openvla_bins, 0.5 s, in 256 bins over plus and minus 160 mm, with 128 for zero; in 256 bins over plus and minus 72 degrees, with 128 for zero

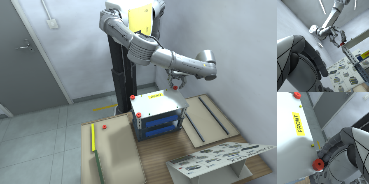R 228 -37 865, 3 70 72, -90 -30 32, 34, tips 14 26 134, 26 75 136, 7 76 136, -11 43 71. L 257 -141 1134, 18 92 -34, -6 35 93, 19, tips 12 -8 134, 22 -42 120, 5 -43 116, -11 -41 115. Base. Camera 871, -2 -71 -71

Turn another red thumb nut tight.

127 129 129 125 59 59 84 128 128 128 128 128 128 128 128 128 128 128 128 128 128 128 128 128 128 46 128 128 128 128 128 128 128 128 128 128 128 128 128 128 128
